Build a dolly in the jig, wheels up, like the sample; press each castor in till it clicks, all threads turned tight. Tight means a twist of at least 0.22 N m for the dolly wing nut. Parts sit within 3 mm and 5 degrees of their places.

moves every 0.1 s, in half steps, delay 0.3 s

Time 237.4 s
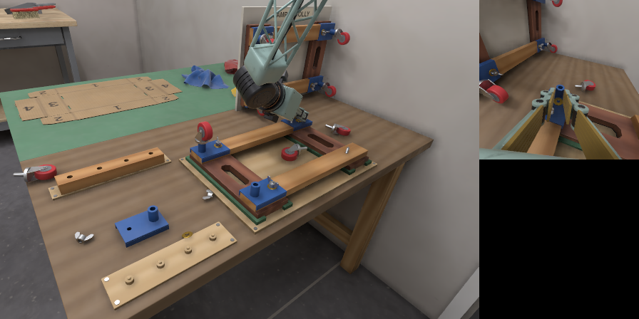C534 R559606483554550567578500437021e549465372

R471482483
R465492480
R469496482
R480498490
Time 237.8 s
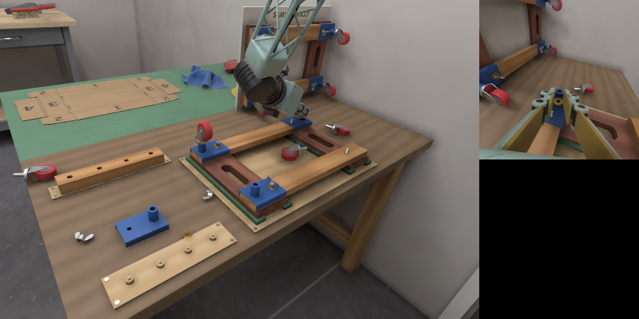C534 R558602482554551567578501437021e549461370

hold
R500500500
hold
hold
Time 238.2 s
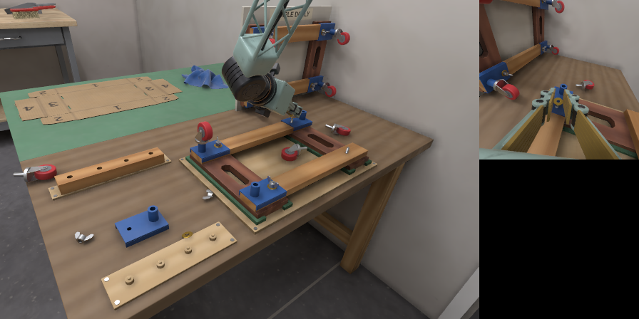C534 R551601479555550567578500437021e544461367

hold
R500502500
R500506500
R502510501
R502512501
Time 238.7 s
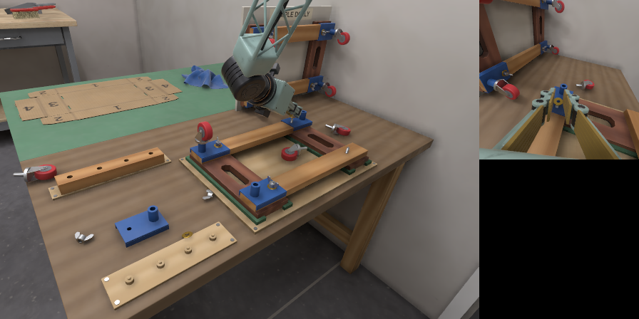C534 R551601479554551567578500437021e545461367

R500510500
R498510499
R500510500
R500512500
